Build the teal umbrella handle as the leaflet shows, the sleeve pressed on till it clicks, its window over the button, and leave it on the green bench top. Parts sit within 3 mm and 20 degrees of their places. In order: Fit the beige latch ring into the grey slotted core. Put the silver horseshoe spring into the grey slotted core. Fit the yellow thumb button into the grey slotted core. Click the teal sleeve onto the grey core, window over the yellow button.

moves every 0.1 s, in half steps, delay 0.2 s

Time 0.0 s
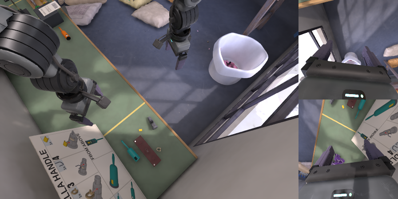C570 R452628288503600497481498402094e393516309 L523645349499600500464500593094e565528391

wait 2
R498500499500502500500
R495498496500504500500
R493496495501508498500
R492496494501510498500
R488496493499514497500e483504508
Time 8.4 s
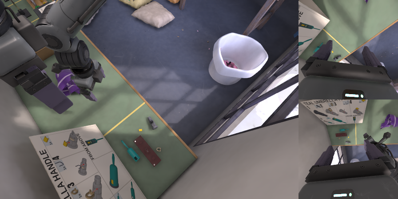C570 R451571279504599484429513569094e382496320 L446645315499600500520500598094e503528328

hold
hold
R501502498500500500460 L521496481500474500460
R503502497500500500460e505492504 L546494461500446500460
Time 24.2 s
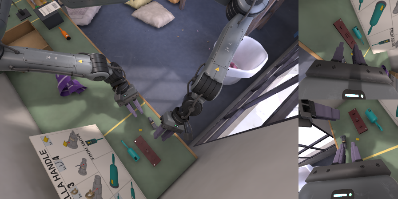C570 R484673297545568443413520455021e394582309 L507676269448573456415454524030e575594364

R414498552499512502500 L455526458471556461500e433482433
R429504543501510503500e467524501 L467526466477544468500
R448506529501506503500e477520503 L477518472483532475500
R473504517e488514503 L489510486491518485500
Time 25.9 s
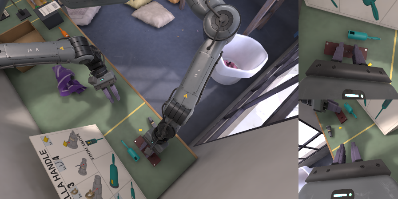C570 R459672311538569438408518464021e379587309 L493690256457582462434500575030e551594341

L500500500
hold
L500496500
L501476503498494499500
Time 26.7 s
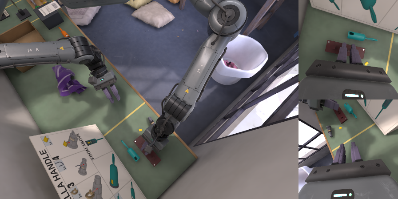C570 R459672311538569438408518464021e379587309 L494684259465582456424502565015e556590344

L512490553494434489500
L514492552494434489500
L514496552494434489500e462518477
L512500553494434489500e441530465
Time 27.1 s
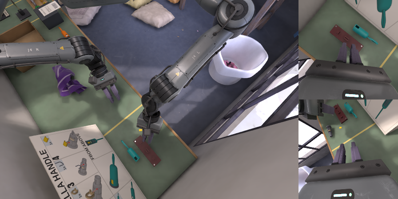C570 R459672311538569438408518464021e379587309 L496681269493582443404510527015e559591346

L511502551494438489500e425542463
L508506547495446491500e418534462
L504508541497456492500e403476448
L506508536497458492500e381422439
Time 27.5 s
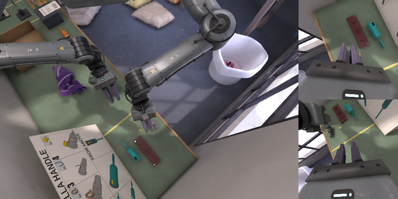C570 R459672311538569438408518464021e379586309 L498681281526578443404517480015e549597340

L513510525497464492500e391428454
L513520521499472493500e421470476
L509518515500484496500e456500491
L502508505e484502497
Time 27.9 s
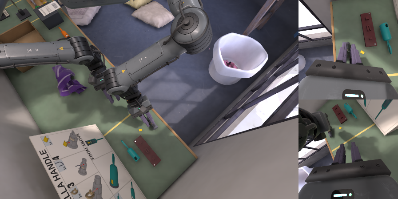C570 R459672311538569438408518464021e379587309 L500683287544575451414520453015e528587330

hold
hold
hold
L500502500499498502500
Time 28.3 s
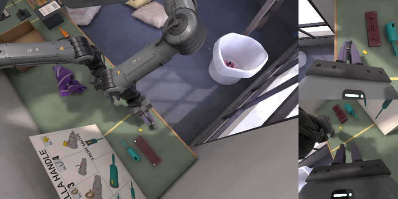C570 R459672311538569438408518464021e379587309 L500685289547574453416521450015e522587329

L500502500498498504500e498492499
L500502500498500504500e495482498
Le493482497
L500502500499500502500
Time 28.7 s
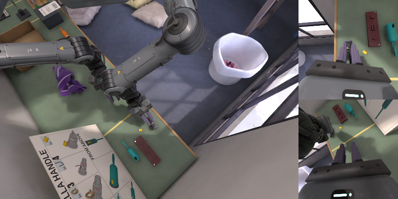C570 R459672311538569438408518464021e379587309 L500685289546575452416519449015e522586329

L502504501e492490499
L502506501e489484495
L500506500e486490498
R500500500 L503508499e492496499
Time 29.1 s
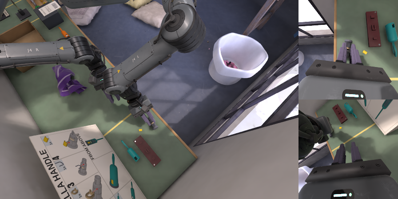C570 R459672311538569438408518464021e379587309 L500686289546575452416518449015e521583328

L503508499e500504500
L502506501e500504500
L502508501
L500510500
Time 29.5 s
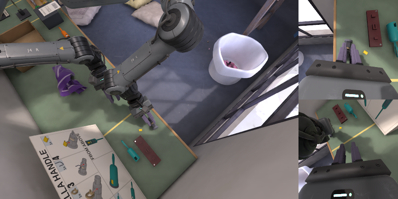C570 R459672311538569438408518464021e379587309 L501688289546575452416518449015e519582328

L502510501
L502508501
hold
hold
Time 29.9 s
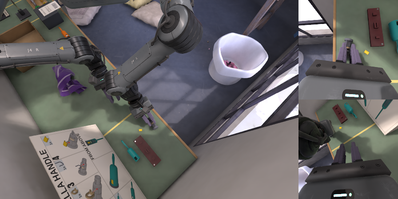C570 R459672311538569438408518464021e379587309 L501690289546575452416518449015e519584328

hold
L501500498500500500506
hold
hold
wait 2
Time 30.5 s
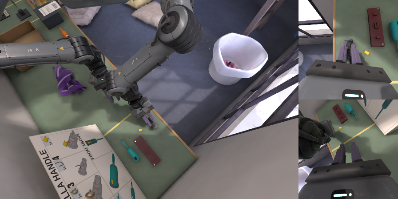C570 R459672311538569438408518464021e379587309 L501690289546575452416518449015e519584328

hold
R505500493497492507500 L500488500500502500500
R519502478490474522500 L502464501500506500500
R532504462483456534500 L508442497498516504500
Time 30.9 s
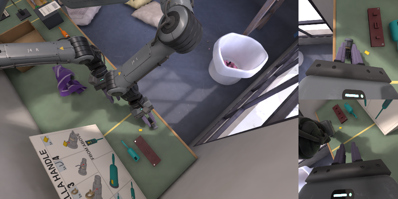C570 R459672311538569439409517463021e380586309 L501690289546575452416518449021e519583328

R542506449480440541500 L516430494497536507500
R548510445481432542500e525440502 L521432496498552510500e634432544
R550514446487432536500e501474503 L522442499498556510500e654446568
R549520447494436528500e483508499 L520452500496556509500e644448585
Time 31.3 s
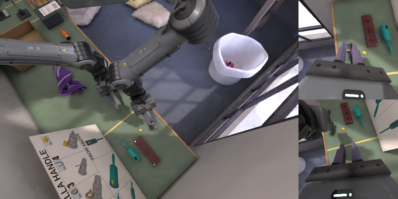C570 R467673302541572444428488432021e388571308 L503677288532576443407514466021e537570333

R549524449505440518500e472534499 L517462501495556511500e627458593
R546528450513444510500e479542497 L515470500495554511500
R546532455521448503500e496550500 L517480501495556511500e605508603
R545536457529450499500e520554500 L519490502495560511500e602544610
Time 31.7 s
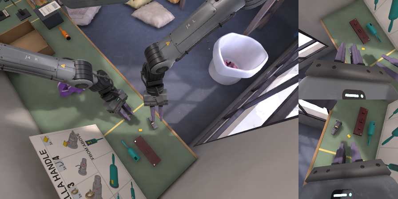C570 R477677292548578460465476410021e385574308 L507668288505576435400508502021e559562347

R538532464529460498500 L519498502495554511500e578554596
R528522475524472495500 L516502503494542508500e547546567
R513512486515484496500 L508502501496524505500e522524534
R502506496 Le508512512
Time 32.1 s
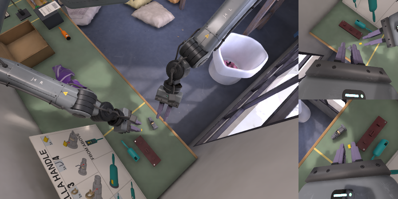C570 R487685282556583495500493400021e389584308 L511665289472573437409502542021e579568369

hold
L502502501
hold
hold
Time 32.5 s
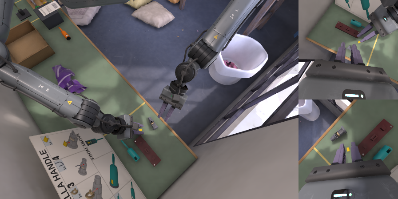C570 R488686280557582504507500400021e393587309 L512665289464571439414501551021e582571373

hold
R500500500 L500502500
hold
hold
R505520504
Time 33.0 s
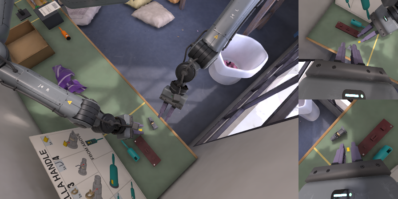C570 R489686280557582504507500400021e393587309 L512665289464571439414501551021e582571373

R509540510500498500500
R509542510
R507530505500500500487
R503516499
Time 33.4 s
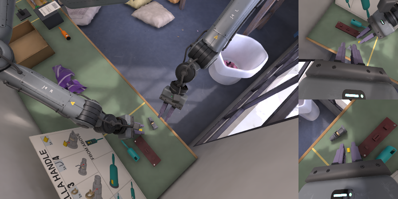C570 R489691281557582505508500400021e395590309 L512665289464571439414501551021e582571373

hold
R500500500
hold
hold
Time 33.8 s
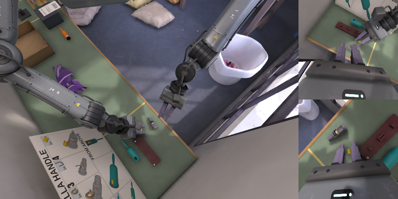C570 R490695282557582505508500400021e397593310 L512665289464571439414501551021e582571373

R500496500
R500472500500504500500
R504450502498512499500
R509452508494532499500
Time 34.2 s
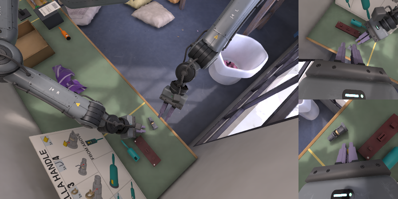C570 R490694282557582505508500400009e396593310 L512665289464571439414501551021e582571373

R514466517489554500500
R521476522485564494500
R521484522483568488500
R517490521483568484500
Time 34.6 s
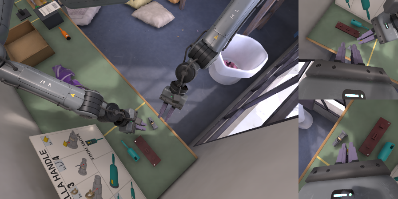C570 R492685284556581487484495401009e391588309 L512665289464571439414501551021e582571373

R517494521482568481500e536546512
R517498521482564477500e544560519
R517504521480558476500e544568524
R509516515484542482500
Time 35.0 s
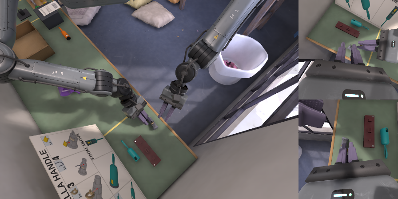C570 R496682289549571450436490424009e395595310 L512665289464571439414500551021e582571373

R505522509490526489500
R502516501494512493500
R500506500
hold
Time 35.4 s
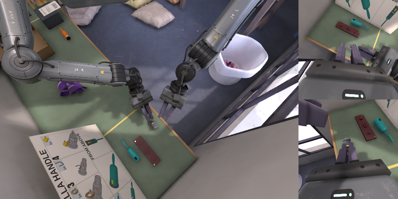C570 R499685292538558428414494450009e403607315 L512666289464571439414501551021e582571373

hold
R507500488
R514500478
R518500473
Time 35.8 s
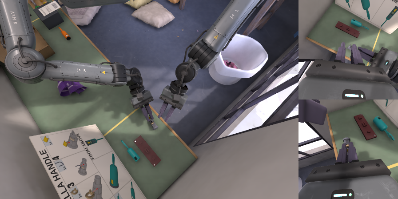C570 R499686292538557427413494451009e404607316 L512665289464571439414501551021e582571373

R516500474
R512500477
R511500481
R508500486
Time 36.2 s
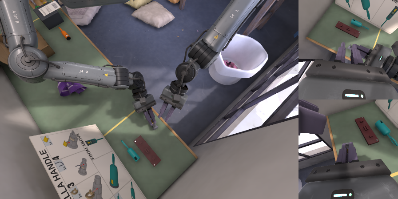C570 R502686287538557427413494451009e406607316 L512665289464571439414501551021e582571373

R507500490
R504502495
R501504498
R498506499
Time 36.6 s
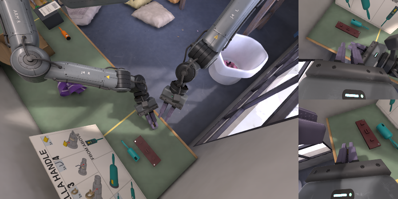C570 R504686283538557427413494451009e408607317 L512665289464571439414501551021e582571373

R499506502
R501504503
R502504501
R500502500501500498500
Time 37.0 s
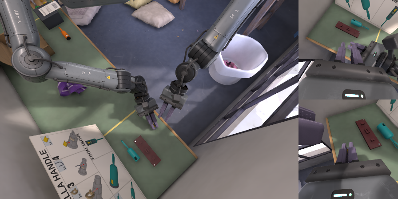C570 R504687283538557427413494451009e409607317 L512665289464571439414501551021e582571373

R499500502502500496500
R498500504502500495500
R500500504505500493500
R500502500508498491500
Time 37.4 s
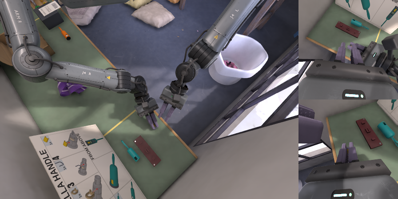C570 R504687284538557427413496451009e408607317 L512665289464571439414501551021e582571373

R499502497510498487500
R496502498513498486500
R498500499512498488512
R501500498508498492500
